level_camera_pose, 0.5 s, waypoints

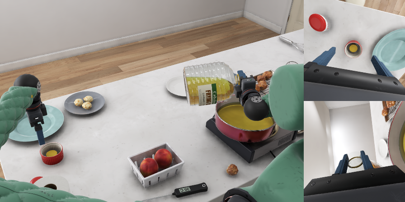R 364 718 1186, -6 0 100, 11 99 1, 38. L -425 856 1002, 0 100 0, -46 0 89, 110. Camera 1923, 1 58 82, 100 -1 0
R591679546494500600511599501038 L394714500500600500454500589110

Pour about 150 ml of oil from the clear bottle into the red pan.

R591679546494499600506600501000
